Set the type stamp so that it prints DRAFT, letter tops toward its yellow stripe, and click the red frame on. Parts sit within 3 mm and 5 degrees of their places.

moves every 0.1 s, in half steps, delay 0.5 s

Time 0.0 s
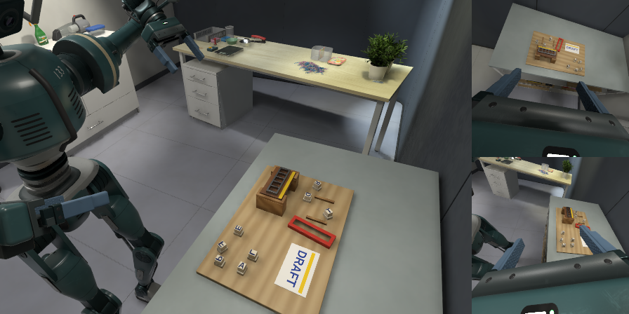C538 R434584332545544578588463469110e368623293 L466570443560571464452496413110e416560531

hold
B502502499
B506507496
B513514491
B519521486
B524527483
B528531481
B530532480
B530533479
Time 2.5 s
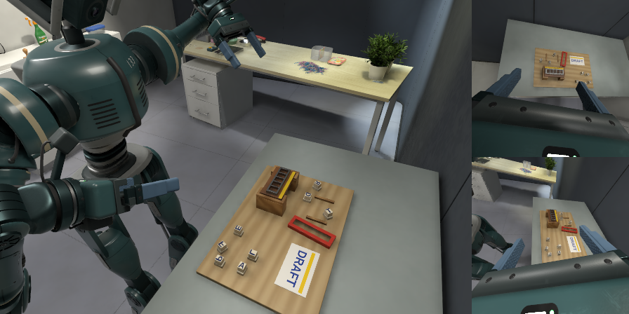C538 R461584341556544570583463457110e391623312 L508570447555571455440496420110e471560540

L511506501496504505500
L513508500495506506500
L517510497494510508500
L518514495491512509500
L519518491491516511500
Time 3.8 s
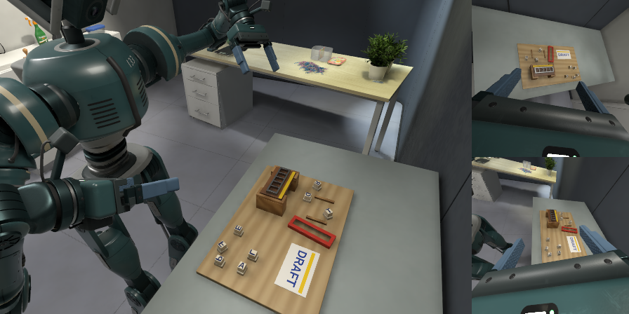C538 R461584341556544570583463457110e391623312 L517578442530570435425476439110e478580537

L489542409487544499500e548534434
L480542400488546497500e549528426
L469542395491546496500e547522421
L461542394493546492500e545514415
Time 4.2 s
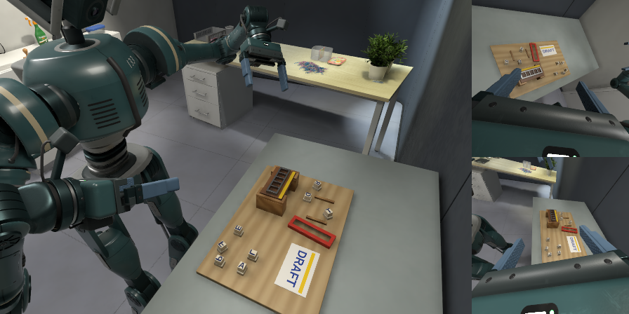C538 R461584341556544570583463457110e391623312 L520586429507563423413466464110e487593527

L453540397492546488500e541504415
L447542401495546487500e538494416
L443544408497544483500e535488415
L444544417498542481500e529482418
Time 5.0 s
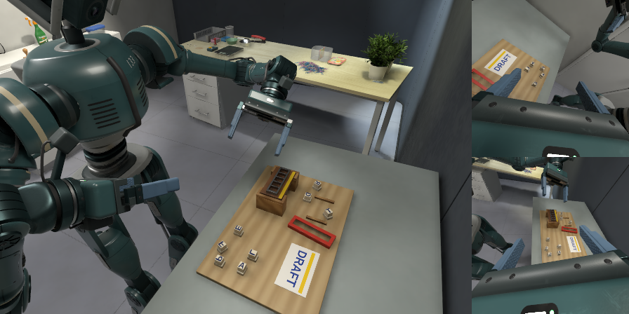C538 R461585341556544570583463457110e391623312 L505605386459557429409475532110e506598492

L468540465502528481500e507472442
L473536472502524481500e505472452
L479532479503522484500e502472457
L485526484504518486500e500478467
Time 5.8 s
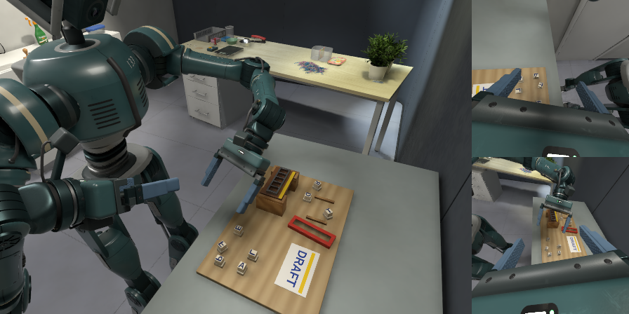C538 R461584341556544570583463457110e391623312 L488623365449573454431497572110e511587465

L500502500
hold
hold
L500514500500500500460
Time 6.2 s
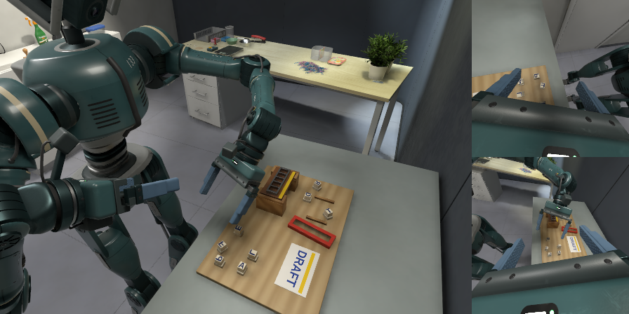C538 R461584341556544570583463457110e391623312 L486626363450576459436500577110e511584460

L500532500500500500460
L500554500500500500460
L500566500500500500460
L500568500500500500460
L500560500500500500460
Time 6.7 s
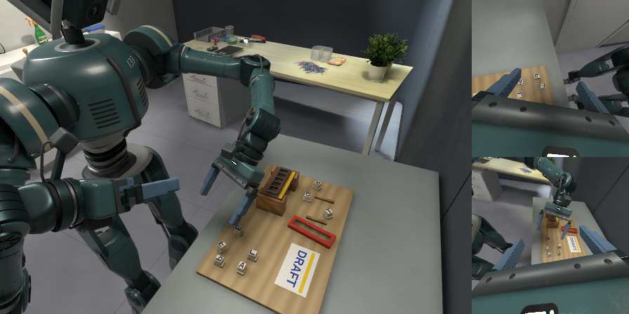C538 R461584341556544570583463457110e391623312 L486627363450576459436500577109e511584460

L498544499
L500528500
L500512500
L500504500
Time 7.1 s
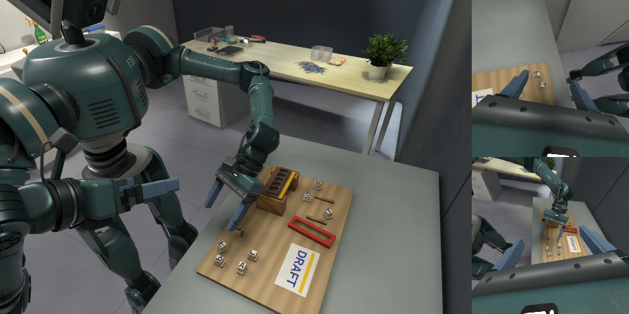C538 R461584341556544570583463457110e391623312 L486639363450576459436500577073e510591460

hold
hold
L500516496
L498534490500498500500
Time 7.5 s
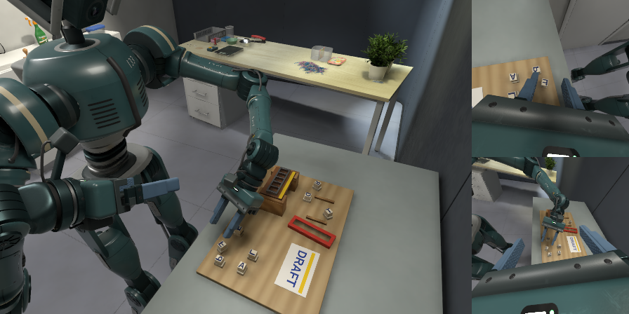C538 R461584341556544570583463457110e391623312 L486647364450577459436500577038e508595459

L499548488
L498550490500498500500
L499542493
L499530497
L500516500
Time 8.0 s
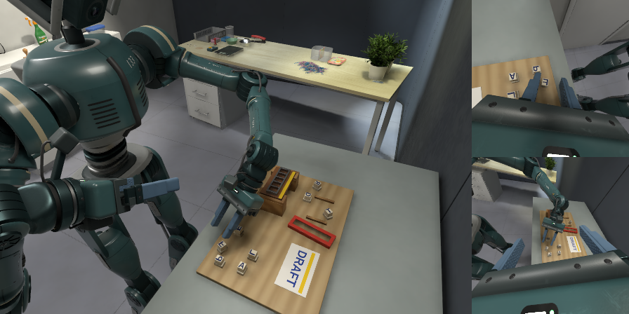C538 R461584341556544570583463457110e391623312 L486650363450577459436500577038e508597458

hold
hold
L501498498500500500462
hold
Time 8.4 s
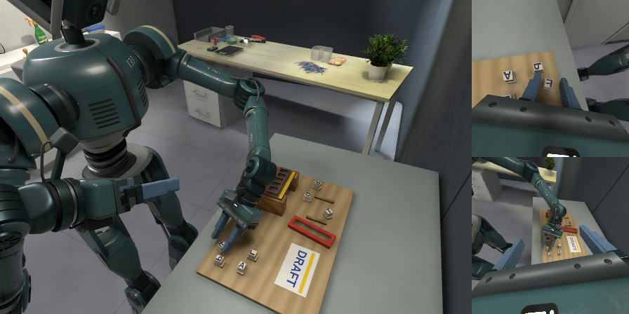C538 R461584341556544570583463457110e391623312 L486660361451577459435500576038e505601456

hold
hold
hold
hold
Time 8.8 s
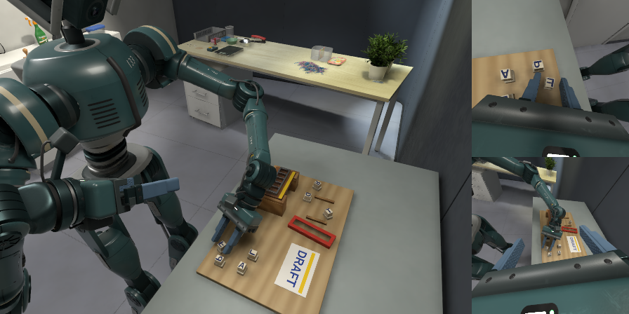C538 R461584341556544570583463457110e391623312 L486661361451577459435500576037e505602456

hold
hold
L499478502
L501454503500498500500
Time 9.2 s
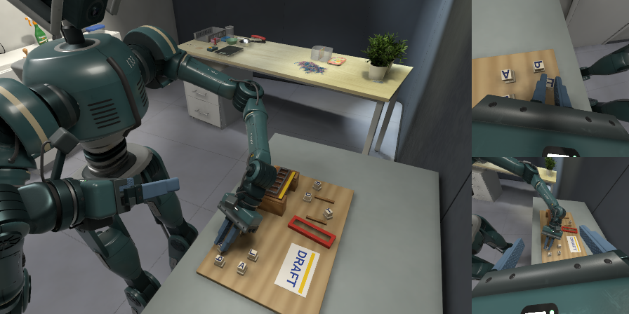C538 R461584341556544570583463457110e391623312 L486661361451577459435500576015e505602456

L509428509500490500500
L516414518502482501500e525444538
L522420528502474501500
L527440532504466502500
L531460534504462502500
L532472535504464502500
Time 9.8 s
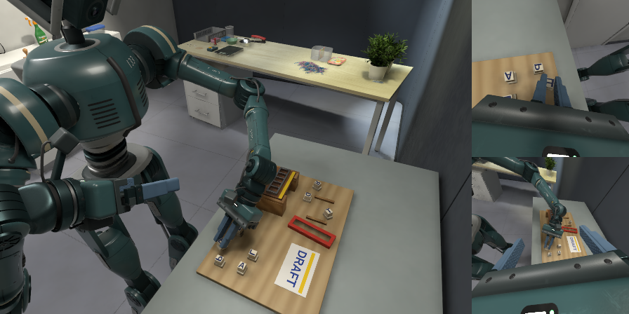C538 R461584341556544570583463457110e391623312 L486654361452577458434500575015e508597459

L532482537504462502500
L532490537504462502500
L532494535502462501500
L532498535502462501500
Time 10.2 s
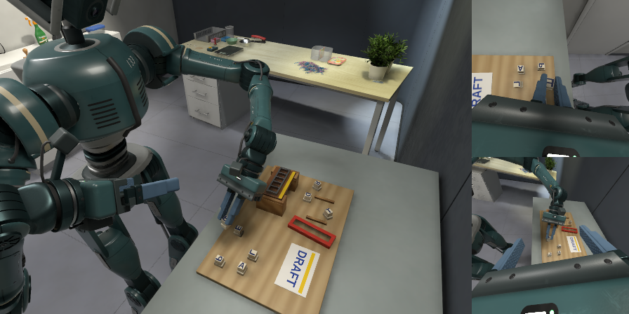C538 R461584341556544570583463457110e391623312 L491638367462577449419499559015e512586470

L532498535503462503500
L532500537503462503500
L532500535502462501500
L532500535502462501500
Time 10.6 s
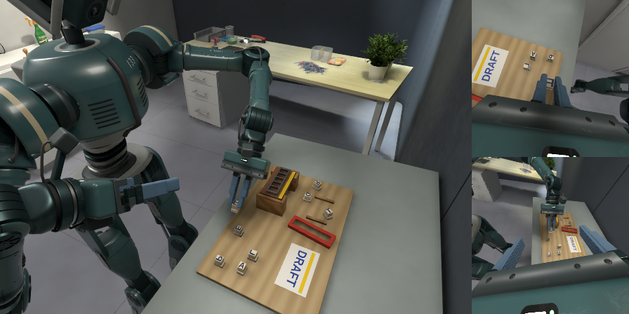C538 R461584341556544570583463457110e391623312 L498635375476578442406497534015e512582482

L532502535503462503500
L532502535503462503500
L532500535501462503500e491496529
L532500535501462503500e492492527
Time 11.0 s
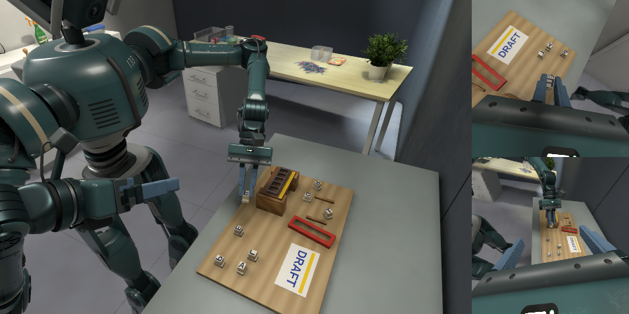C538 R461584341556544570583463457110e391623312 L505634383492579439400495506015e510579491

L532500537501462503500
L532500535501462503500
L532500535500462504500
L532502535500462504500
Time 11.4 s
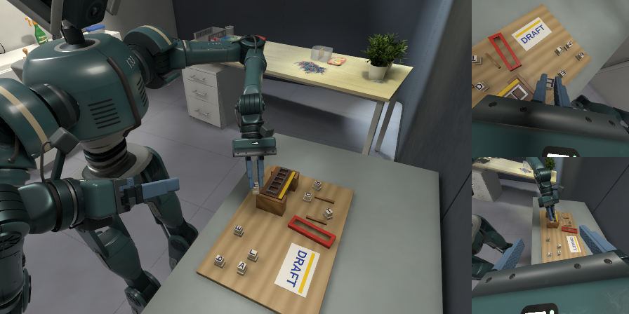C538 R461584341556544570583463457110e391623312 L512635390508579440403494478015e508579498

L532502535501460503500
L532502535501462503500
L532502535501462503500
L532504535498462504500
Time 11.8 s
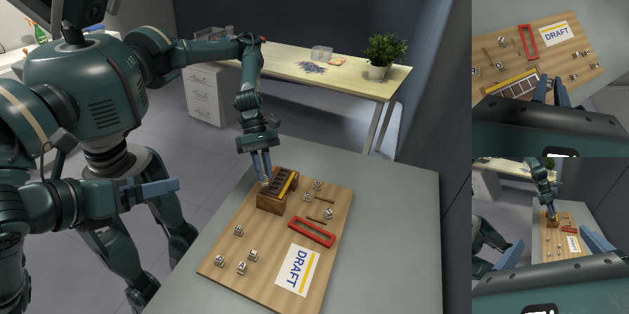C538 R461584341556544570583463457110e391623312 L519635398523580445413492451015e506579503

L529506533499464502500
L524508529499470502500e498496504
L518510519499478502500e500498500
L514510513500486500500
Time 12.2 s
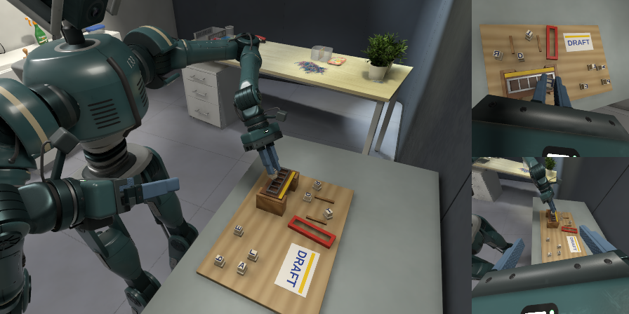C538 R461584341556544570583463457110e391623312 L526635406536581453431490429015e505580506

L506508505500494500500
hold
hold
hold
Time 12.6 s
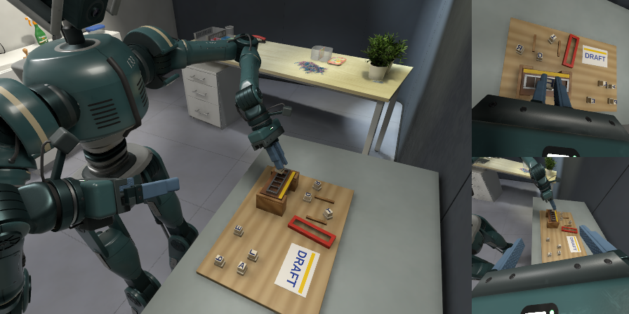C538 R461584341556544570583463457110e391623312 L532636413545581463451488414015e504580507

hold
L500506504504498502500
L498510508505496504500
L499516506503496503500
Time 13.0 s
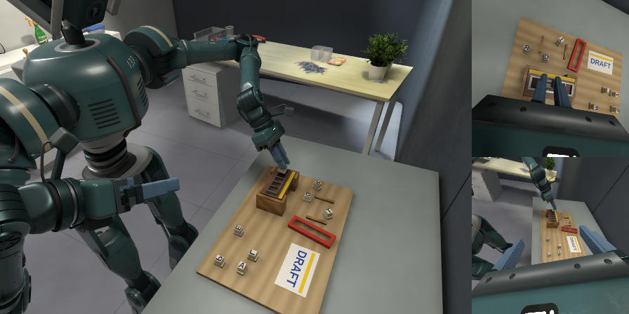C538 R461584341556544570583463457110e391623312 L533638414547581465454488412015e504581507

L500518504
L499516502
L500512500
hold
L500504500
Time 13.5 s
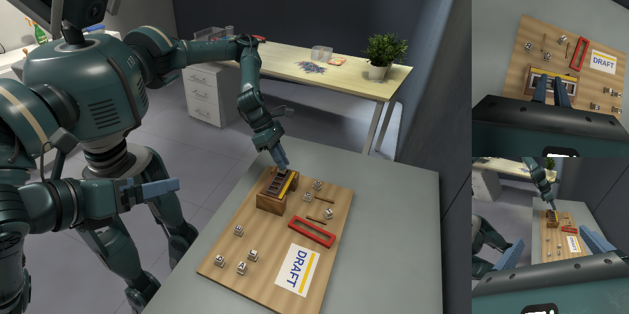C538 R461584341556544570583463457110e391623312 L533640415546583467456489411015e505581506

L502502501501500498500
L504502502503500495500
L501504498505500489500
L496506498508500484500
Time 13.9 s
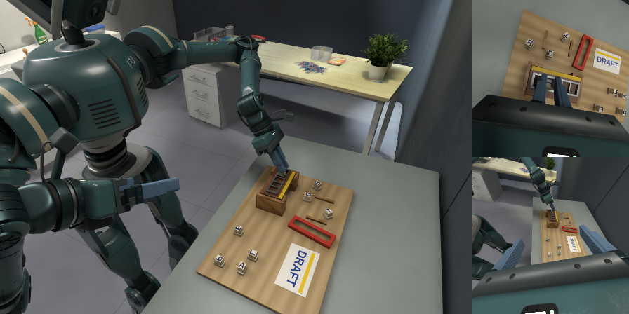C538 R461584341556544570583463457110e391623312 L533642415546583468457489411015e505583506

L496508498508500484500
L496508498506500487500
L496506498503500493500
L498504499
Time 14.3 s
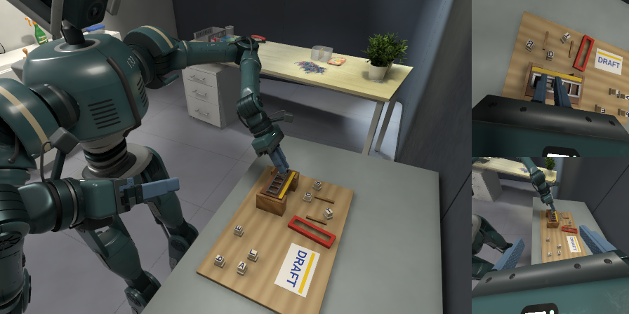C538 R461584341556544570583463457110e391623312 L533643415549581469456493410015e505583505

hold
hold
hold
L500500500500500500513
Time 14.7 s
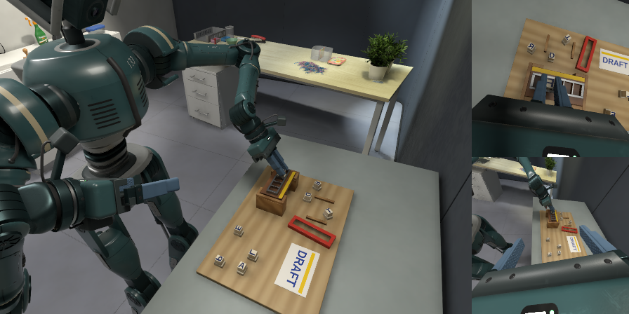C538 R461584341556544570583463457110e391623312 L533644415557578473456501410015e506585502

hold
hold
hold
hold
hold
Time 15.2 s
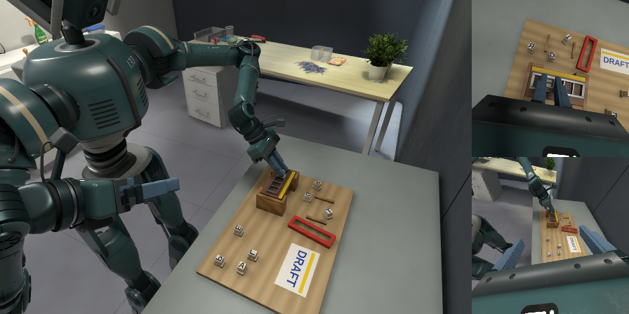C538 R461584341556544570583463457110e391623312 L533645415557578473456501410015e506585502

L504484502501504503500
L514472504501508503504
L536470508504516506500
L559478510507524510503
L574488507507528510500e498470508
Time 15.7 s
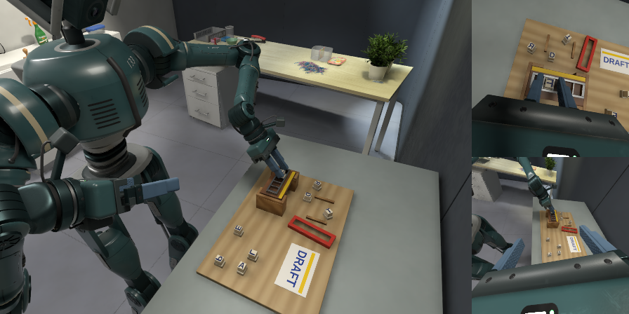C538 R461584341556544570583463457110e391623312 L533645415557578473456501410028e506585502

L579500505507530510503
L577516505505528509500
L569534503506526507500
L549552503506520505500
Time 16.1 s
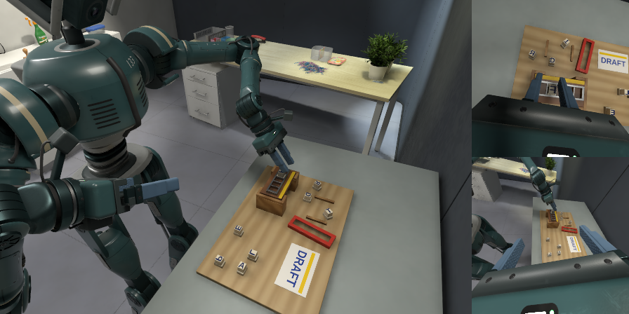C538 R461584341556544570583463457110e391623312 L540639416550581469446501416034e505581506

L530556503504512502500
L512546503502506501500
L502530501
L500516500
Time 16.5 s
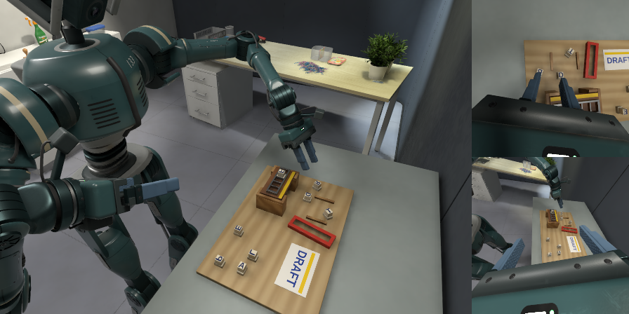C538 R461584341556544570583463457110e391623312 L556642418537585463430500429037e506579504

hold
hold
hold
L502518501500498500500
